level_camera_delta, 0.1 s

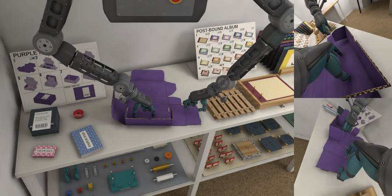R 262 876 907, -8 100 1, -98 -8 17, 28, tips 16 17 107, 16 77 108, 6 44 74, -10 40 66. L 8 891 881, 0 100 -1, -100 0 -7, 51, tips 15 -3 124, 15 -95 125, 7 -43 74, -10 -40 66. Base. Camera 908, 2 66 75, 100 -3 0

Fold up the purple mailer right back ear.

R519520500500500500499t500500500i500500500m500500499r500500500 L492511501501500500505t500506500i500502500m500500500r500500500 B500500500
